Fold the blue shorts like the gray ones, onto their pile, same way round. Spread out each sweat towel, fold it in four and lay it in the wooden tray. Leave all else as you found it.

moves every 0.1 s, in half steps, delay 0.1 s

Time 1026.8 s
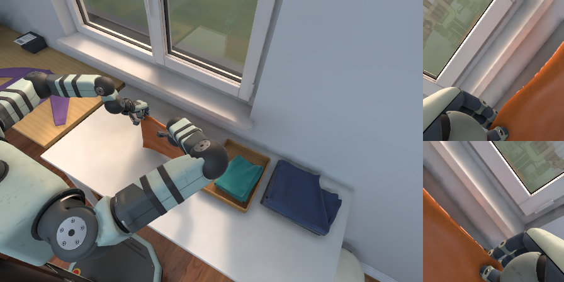C553 R492702400505600507551491586000t515540601i518551606m501547605r489543602e503617324 L439702431504600507450508414001t515463602i517449606m504449605r490456602e360647414

Ri497470485
hold
Rm501488494
Rt503532477
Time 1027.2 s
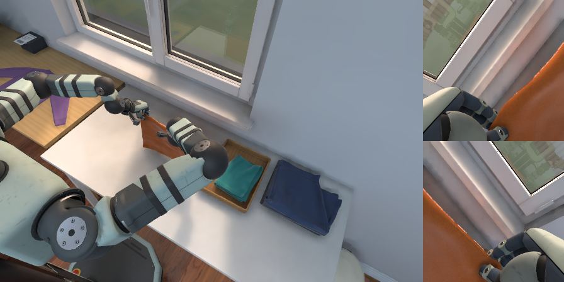C553 R492702400505600507551491586000t516540601i519551606m503547605r489542602e503617324 L439702431504600507450508414001t515463602i517449606m504449605r490456602e360647414

R499502499i497470484 L497500497
R499508499i497469484r500499500 L497508497
R497518497m503489494 L497518497501500499500
R497526497501500499500 L497526497
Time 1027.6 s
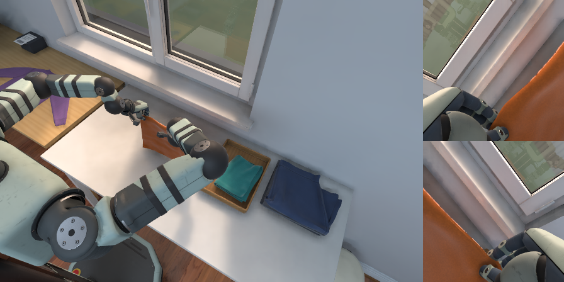C553 R492703400505600507551491586000t515540601i518552607m501546604r489542602e503617324 L439703431505600507450509414001t515463602i517449606m504449605r490456602e360648414

R494530492504500499500 L494530492501500499500
R487524479504500499500 L489524480503500497500
R482514467506500497500 L482514467506500497500e486522497
R476506459506500497500 L475506458506500497500
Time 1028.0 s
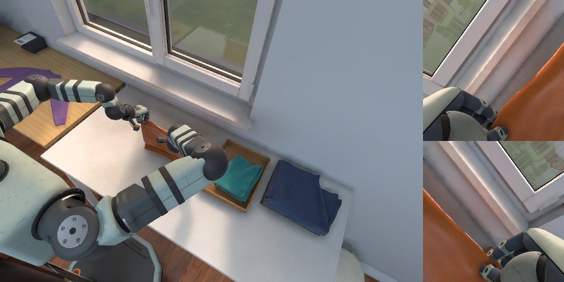C553 R491709398505599509551490586000t516540601i518552607m502546605r489541602e503621324 L438709429506599509450510414001t515463602i517448606m504449605r490456602e358651413

R473504456506500497500 L473502456506500497500
R473504456e507510490 L473506456506500497500e497500500
R475508458503500497500 L476508459e506492503
R475512460503500497500 L477510460503500497500e510486501
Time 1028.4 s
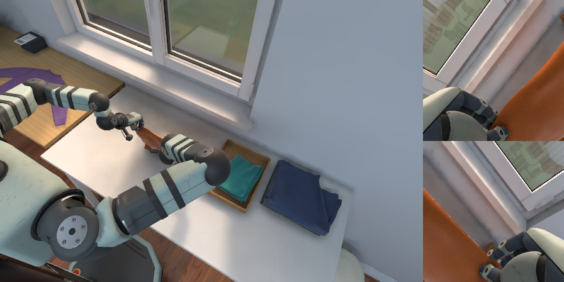C553 R486710390507599513550485585000t516540601i518552607m502546605r489541602e505622322 L433711421508599513450515415001t515463602i517448606m504449605r490456602e356653413

R476516462503500497500 L477514460504500499500e516490501
R477518463 L479516462e521492501
R480518469 L482516467e520496500
R489510483 L489510483500500500500e507494501
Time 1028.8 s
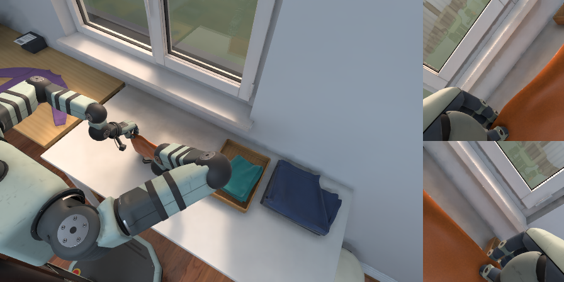C553 R481714382509599515550483585000t516541601i518552607m502546605r489541602e506625321 L428714413509598515450518415001t515463602i517448606m504449605r490456602e359651413

L496502493e503498497
hold
hold
hold
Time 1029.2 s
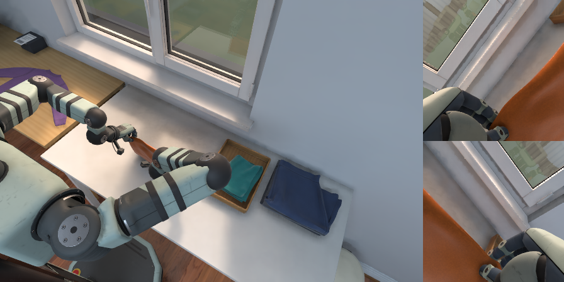C553 R480715380509599515550483585000t516541601i518552607m502546605r489541602e506626322 L427715411509598515450518415001t515463602i517448606m504449605r490456602e360651413

hold
R497496497
L497498494
hold
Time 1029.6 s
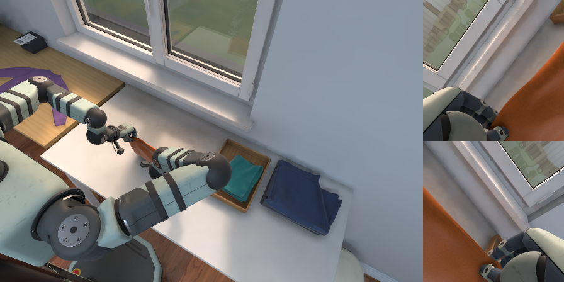C553 R480715380509599514550483585000t516541601i518552607m502546605r489541602e506626322 L427715411509598515450518415001t515463602i517448606m504449605r490456602e360651413

hold
hold
hold
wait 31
R490512484 L490510484e513490499
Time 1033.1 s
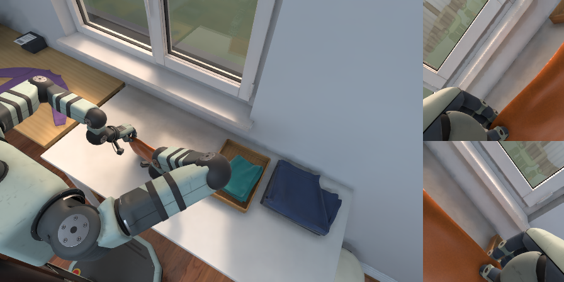C553 R480715380509599514550483585000t516541601i518552607m502546605r489541602e506626322 L427715410509598515450517415001t515463602i517448606m504449605r490456602e360651413

R483524472 L484524473e528482497
R480530469 L483528469e534484494
R482532470 L482530467e540486491
R482534470 L482532467e549482490
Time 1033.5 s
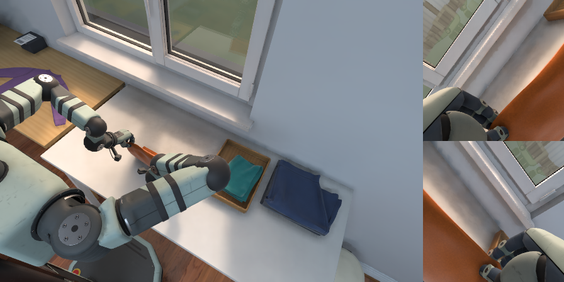C553 R477720375509599515550483585000t516541601i518552607m502546605r489541602e506629322 L424721405509598515450518415001t515463602i517448606m504449605r490456602e365649412

R482534470 L482532470e557480483
R480532472 L483530472e562482477
R480532472 L483532472e566488470
R482534473 L483532472e566494465
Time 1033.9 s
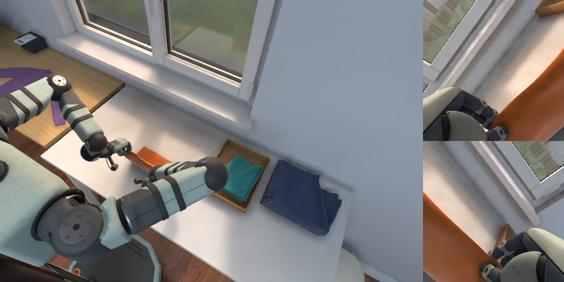C553 R473728369509599514550483585000t516541601i518552607m502546605r489541602e505634324 L420728399509599514450517415001t515463602i517448606m504449605r490456602e377645409

R483534475 L484532473e566498459
R484532476501498499500 L483534475e566504453
R484534473e460504548 L482534473e562510449
R483532475e460512542 L483532472e557514443
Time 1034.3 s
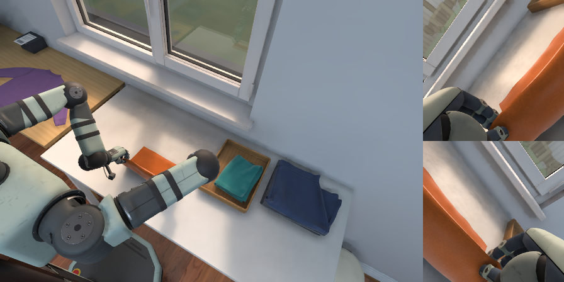C553 R470736363509598515550482585000t516541601i518552607m502546605r489541602e500637332 L417736394509599514450517415001t515463602i517448606m504449605r490456602e392645401

R483534475e466524537 L484534470501500499500e554522441
R482536473e469534528 L483536472e548528441
R484534473 L484532473e541526442
R484532476 L484528476e531524449
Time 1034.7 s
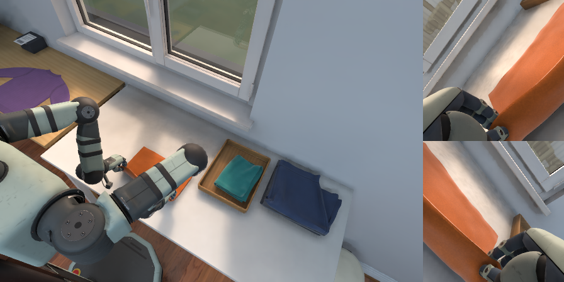C553 R467743358509598515550482585000t516541601i518552607m502546605r489541602e492642340 L414744388510598515450518415001t515463602i517448606m504449605r490456602e404650389

R487528479 L487522482e516522465
R492516486 L493512490e504512484
hold
hold
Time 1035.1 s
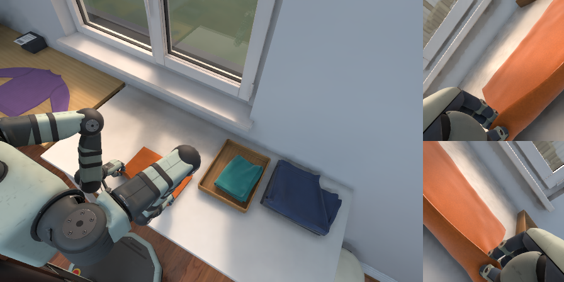C553 R465748354509598515550483585000t516541601i518552607m502546605r489541602e488648343 L412748385509598515450518415001t515463602i517448606m504449605r490456602e408654381

L497498497
Ri497469484 Lt504467478
R497502497499502501500t502523486i498475489m502492496r500502501 L496502496496506504500t503475485i500522490m500511495r500498500
R496506496497502503500t499506497i499486495m501497498r500505501 L496508496492510508500t500493497i500511496m500505498r500496500e489470531
R494508492496500501500t497489502i499498498m501504500r500508500 L494508494490514510500t498510502i501500499m500498499r500491500e483464540
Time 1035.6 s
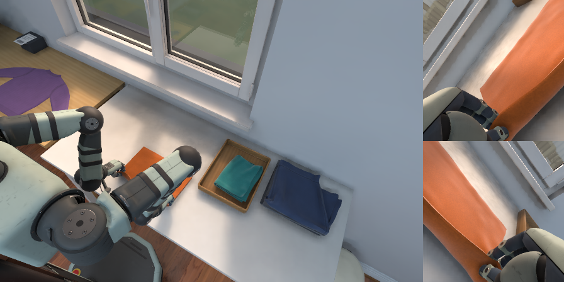C553 R465749354508599514551484585000t516540602i518552607m503547605r489542602e488648342 L412748385507599513447515416001t514463602i516448606m503449606r490455602e408653381

R490506487496500501500t496490503i499495498m501501500r500505500 L490504490489518508500t498509502i502502499m500501499r500495500e483460537
R489502483496500501500t496486503i498499498m501505500r500506500 L489500486487520507500t498513502i502498499m500497499r500494500e489452528
R489496483494500503500t496489502i499499499 L490496484489520508500t498509502i501499500m500499500r500498500e497448520
R490486487494500503500t498490500i500504499m500506500r500506500 L492484486490522507500t500507500i500495500m500495500r500495500e506440506
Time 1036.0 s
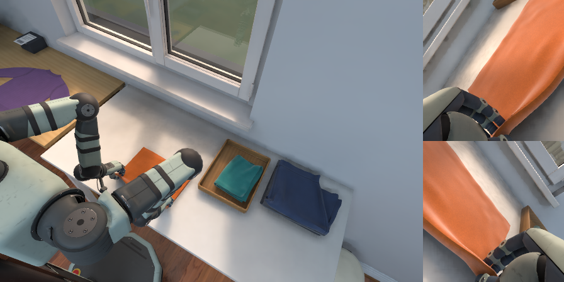C553 R463750351507599511551487585009t513528604i517550605m504550605r489549602e489649341 L411749383502600504436505423013t513474604i518448605m503448605r490448602e405645389

R494476494496500504500t500499500i500502500m500502500r500502500 L493476490493524504500t500501500i499498500m500498500r500497500e516438490
R494476506496494504500t501499500i500505501m500504501r500505500 L497478494496522501500t501503500i499495501m500495501r500495500e516452487
R493482518496488501500m500502500e497468511 L500486497500516500500t500501500i500498500m500498500r500498500e511470486
R490480530496482501500t501496500i500506500m500505500r500506500 L500486500500516500500t500504500i500495500m500495500r500495500e513472484
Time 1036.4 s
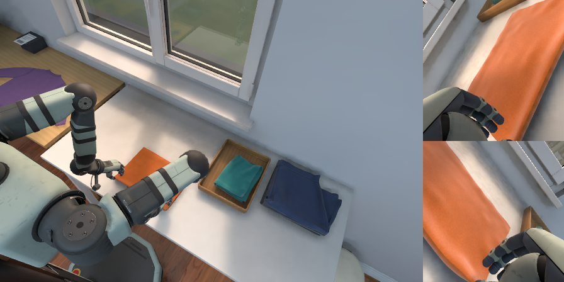C553 R462746351504600507548492587018t512524605i517554605m504554605r489554602e494646337 L410746382500600500425500434021t513478605i517444605m503444605r490444602e406635388

R487474535496480501500t500492500i500508500m500508500r500508500 L500484500499518499500t500507500i500493500m500493500r500493500e517474477
R492484523497486500500t500490500i500510500m500510500r500510500 L499490499499512499500t500508500i500491500m500491500r500491500e513486482
R497492506 Le504496493
hold
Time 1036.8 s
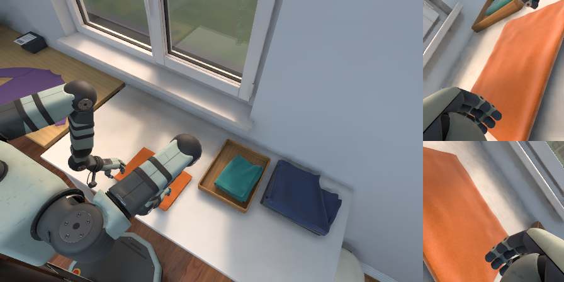C553 R460742357503600505538494592035t512516605i517563605m504563605r489564602e488637344 L410743382500600500419500442036t512485605i518436605m503436605r490436602e409630385

Li500499500r500499500
hold
hold
R497500500 L497500500
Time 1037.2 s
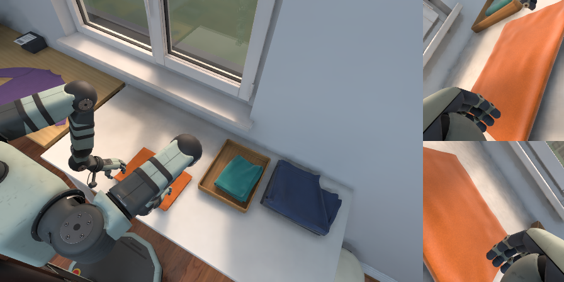C553 R460742356503600505538494592040t512513605i517565605m504566605r489566602e488637344 L410743382500600500419500442040t512487604i518434605m503434605r490434602e409630385

R497500500
hold
hold
R492486520499488501500t500499500i500501500m500501500 L500492500500512500500t500501500i500499500r500499500e499494501
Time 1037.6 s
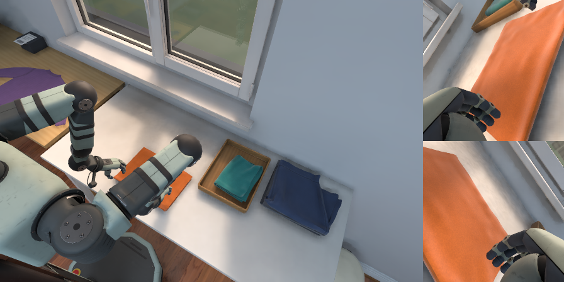C553 R460742357503600505538494592040t512513605i517565605m504566605r489566602e488637344 L410743382500600500419500442040t512487604i518434605m503434605r490434602e409630385

R484474544496474501500 L499484501499524501500t500502500m500499500e496488504
R480470554494468500500r500501500e439432538 L499480504500528500500e493490507
R480476554494470500500t500499500i500501500 L500484503500528500500i500499500r500499500e490496513
R482482552496470501500t500498500i500501500m500501500r500502500 L501488501500528500500m500499500r500499500e482500524
